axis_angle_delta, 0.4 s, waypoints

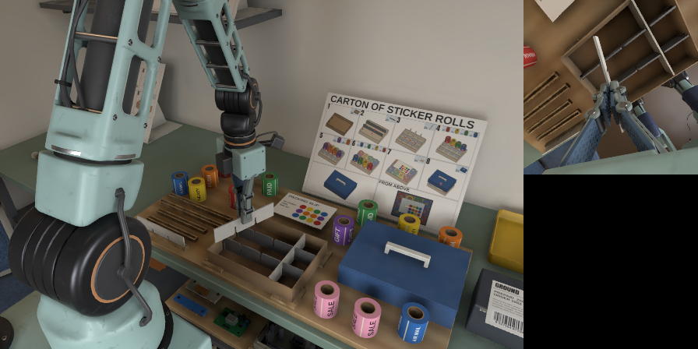R 424 92 132, 0 0 -100, -34 -94 0, 2. Base. Camera -111 -341 664, 69 49 -53, 57 -82 -3

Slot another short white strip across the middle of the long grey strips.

position: 0.9 -4.7 -1.1; rotation: -0.01 -0.01 1.00 16.7; gripper: 0.0
base: 0.0 0.0 0.0
